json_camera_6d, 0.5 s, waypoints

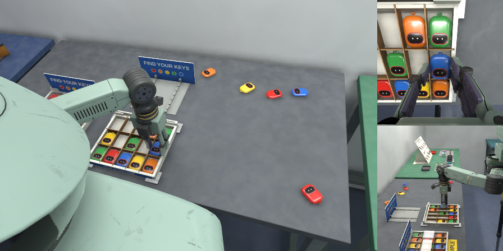R -100 61 884, 9 65 75, 94 19 -27, 41. Base. Camera 736, -9 -65 -75
{"arm": {"position": [-0.100, 0.061, 0.884], "rotation": [0.317, -0.736, 0.598, 0.944, 0.186, -0.271], "gripper": 0.041}, "base": [0.000, 0.000, 0.000]}

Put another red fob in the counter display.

{"arm": {"position": [-0.096, 0.056, 0.875], "rotation": [0.341, -0.731, 0.591, 0.936, 0.205, -0.286], "gripper": 0.052}, "base": [0.000, 0.000, 0.000]}
